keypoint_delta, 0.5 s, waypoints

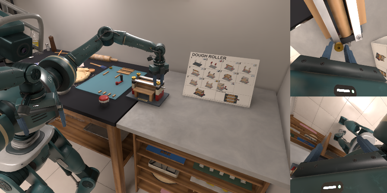R -353 439 507, 0 100 0, -93 0 -38, 110. L 81 531 1022, 0 100 0, 90 0 44, 36. Base. Camera 1573, 0 52 85, 100 0 0

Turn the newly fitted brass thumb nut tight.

R500500500 L500501501472501526526501473 B500500500
